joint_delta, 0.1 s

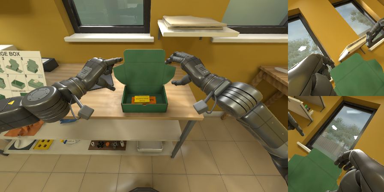R joints 53 47 -31 132 29 -45 40, 527 -108 1052, 69 44 -58, 49 30 82, 66, tips 15 6 124, 21 88 125, 4 87 125, -13 88 122, -28 90 109. L joints 102 65 -89 135 2 -38 90, 511 107 1052, 69 -44 -57, -49 30 -82, 72, tips 15 13 123, 15 -106 124, 6 -44 75, -10 -40 69, -21 -39 60. Torso joints 189. Base. Head 0 35. Camera 158 0 1276, 72 0 -69, 0 -100 0

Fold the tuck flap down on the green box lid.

R500500500500500500500501t500486500i495512500m501463471r502462478l505468495 L500500500500500500500499t500500500i500500500m500501500r500500499l500500499 B500500500
